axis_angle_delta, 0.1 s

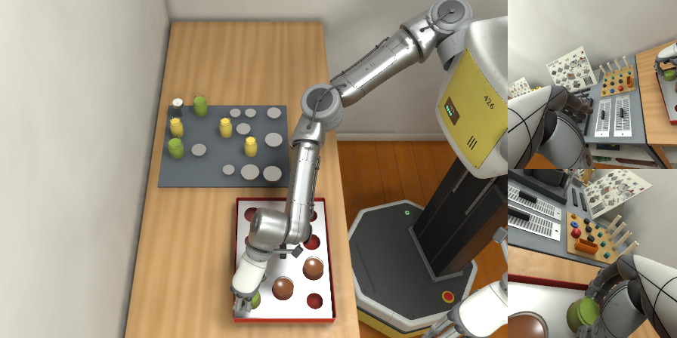R 722 205 66, 0 0 -100, 70 71 0, 40, tips 14 21 134, 26 77 136, 7 78 135, -11 46 60. L 384 449 362, 0 0 -100, -95 -30 0, 104, tips 9 10 133, 25 -112 135, 6 -113 135, -11 -113 131. Base. Camera 809 595 1268, -13 -54 -83, -97 24 0

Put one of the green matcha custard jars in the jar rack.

right position: 0.0 0.1 0.1; gripper: 4.7; thumb: -0.1 -0.4 0.0; index: 0.0 0.6 0.0; middle: 0.0 0.5 0.0; ring: 0.0 0.0 0.0
left position: 0.0 0.0 0.0
base: 0.0 0.0 0.0
